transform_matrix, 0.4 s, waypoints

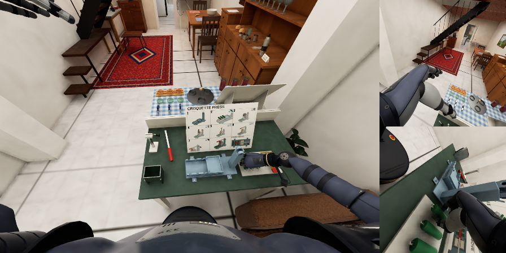R 411 -326 816, 42 2 -91, -7 100 -1, 7, tips 15 32 124, 15 63 125, 7 44 64, -10 41 57, -22 40 52. L 497 278 1471, 60 -47 -65, -70 -70 -13, 96, tips 15 12 123, 21 -106 124, 4 -106 125, -13 -107 122, -28 -104 102. Base. Head -1 52. Camera 126 -1 1526, 62 -1 -78, -2 -100 0
right matrix: -0.906 -0.072 0.417 0.411 -0.069 0.997 0.023 -0.326 -0.417 -0.008 -0.909 0.816; gripper: 0.007; thumb: 0.015 0.032 0.124; index: 0.015 0.063 0.125; middle: 0.007 0.044 0.064; ring: -0.010 0.041 0.057; little: -0.022 0.040 0.052
left matrix: 0.394 -0.697 0.599 0.497 -0.532 -0.705 -0.469 0.278 0.749 -0.134 -0.649 1.471; gripper: 0.096; thumb: 0.015 0.012 0.123; index: 0.021 -0.106 0.124; middle: 0.004 -0.106 0.125; ring: -0.013 -0.107 0.122; little: -0.028 -0.104 0.102
base: 0.000 0.000 0.000
head: -0.018 0.900

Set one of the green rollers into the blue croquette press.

right matrix: -0.903 -0.071 0.424 0.362 -0.122 0.988 -0.095 -0.321 -0.413 -0.137 -0.901 0.855; gripper: 0.000; thumb: 0.017 0.048 0.119; index: 0.017 0.048 0.120; middle: 0.007 0.045 0.062; ring: -0.010 0.042 0.057; little: -0.022 0.041 0.051
left matrix: 0.394 -0.697 0.599 0.496 -0.532 -0.705 -0.469 0.278 0.749 -0.134 -0.649 1.471
